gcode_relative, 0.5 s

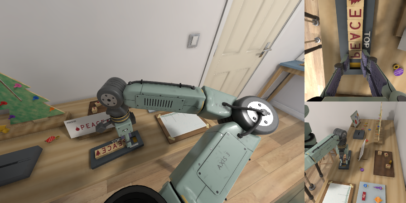R 502 -18 38, 0 0 -100, 100 9 0, 31. Base. Camera 236 -31 445, 73 -28 -63, -36 -93 0

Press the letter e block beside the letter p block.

G91 G1 X0.0 Y0.0 Z0.0 A0.1 B-0.2 C-0.1 S46.1
